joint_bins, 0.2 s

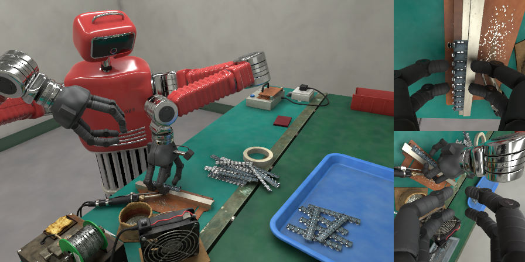R joints 117 26 -69 88 121 -73 -27, 556 54 239, -6 74 -67, -5 67 74, 15, tips 18 -16 147, 18 16 146, -18 16 146, -18 -16 146. L joints 133 43 -108 118 -78 76 35, 511 151 17, 8 -6 -100, 81 -59 10, 26, tips 18 21 131, 18 -21 131, -18 -21 131, -18 21 131. Torso joints 175. Camera 1190 141 538, -88 14 -45, 19 98 -5

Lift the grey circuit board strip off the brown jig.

128 128 128 128 128 128 128 32 128 128 128 128 128 128 128 128 128 128 128 128 128 128 128 129 128 128 128 37 128 124 128 128 132 128 128 132 128 128 124 128 128
